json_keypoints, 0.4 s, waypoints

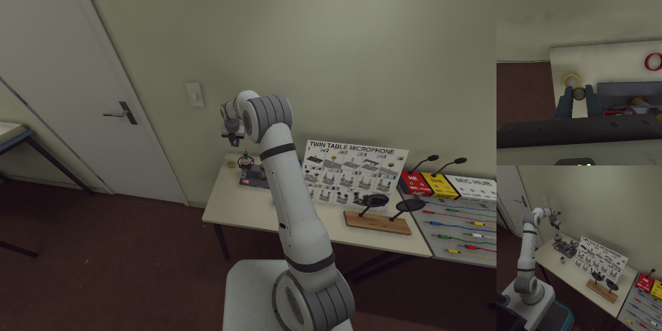R 716 226 161, 22 -2 -98, -13 -99 -1, 19. Base. Camera 4 151 739, 69 0 -72, 1 -100 0
{"arm": {"points": [690.4, 228.6, 278.5, 719.1, 245.0, 161.5, 713.9, 206.4, 161.3]}, "base": [0.0, 0.0, 0.000]}

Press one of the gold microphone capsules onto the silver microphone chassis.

{"arm": {"points": [634.2, 190.6, 346.4, 661.8, 202.0, 229.2, 657.1, 172.2, 229.1]}, "base": [1.0, 0.0, -0.001]}
